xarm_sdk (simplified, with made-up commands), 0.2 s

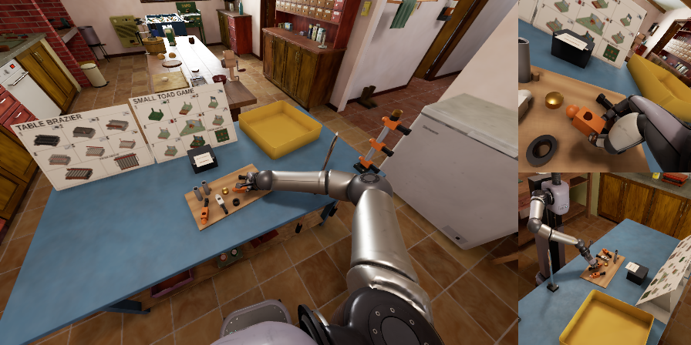R 581 -85 43, 6 34 -94, 99 -17 0, 11, tips 13 22 104, 13 54 105, 6 37 54, -8 34 49. Base. Head -15 49. Camera 127 -22 659, 64 -17 -75, -26 -97 0
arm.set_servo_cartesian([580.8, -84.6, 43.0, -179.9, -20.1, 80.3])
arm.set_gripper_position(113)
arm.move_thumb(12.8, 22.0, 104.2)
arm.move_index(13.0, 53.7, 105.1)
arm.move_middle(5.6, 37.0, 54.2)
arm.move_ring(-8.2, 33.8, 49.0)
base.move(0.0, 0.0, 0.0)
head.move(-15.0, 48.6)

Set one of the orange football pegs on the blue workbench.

arm.set_servo_cartesian([577.1, -97.0, 78.8, -179.8, -20.1, 77.2])
arm.set_gripper_position(0)
arm.move_thumb(13.8, 34.0, 101.2)
arm.move_index(14.6, 43.0, 101.7)
arm.move_middle(5.6, 37.0, 53.6)
arm.move_ring(-8.2, 33.8, 48.5)
base.move(0.0, -0.2, 0.0)
